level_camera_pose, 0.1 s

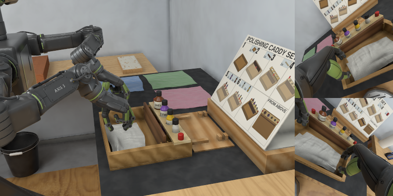R -118 468 889, -1 100 5, 97 0 24, 30, tips 15 24 124, 24 69 125, 6 69 125, -9 41 66, -22 39 60. L -146 470 1091, 1 100 -6, -97 0 -24, 52, tips 15 -13 124, 24 -80 125, 6 -80 126, -10 -40 66, -21 -39 60. Base. Camera 591, -2 39 92, 100 5 0
R471617472499600505597500524030t500500500i500500500m500500500r500500500l500500500 L464618523501600494403500476052t500500500i500500500m500500500r500500500l500500500 B500500500

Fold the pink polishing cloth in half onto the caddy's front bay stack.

Rm500499500 L463616523501600494403500477052r500500499l500499500
